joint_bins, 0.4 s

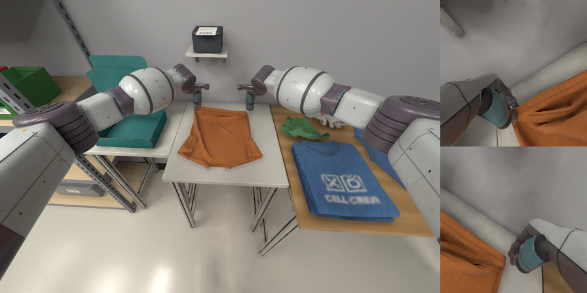R joints 105 29 -88 66 53 -55 51, 985 -164 50, 1 0 -100, 100 -4 1, 0, tips 20 57 150, 30 68 154, 6 65 153. L joints 102 25 -82 61 53 -55 42, 1000 128 48, 0 0 -100, -100 4 0, 0, tips 21 -52 151, 30 -69 154, 6 -68 153. Torso joints 431. Base. Head 0 48. Camera 217 0 583, 67 0 -74, 0 -100 0

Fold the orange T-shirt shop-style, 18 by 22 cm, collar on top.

129 126 129 124 131 127 124 23 128 122 129 128 133 129 128 131 129 131 126 126 123 133 129 125 31 127 135 129 128 122 129 128 123 129 129 128 128 128 128 128
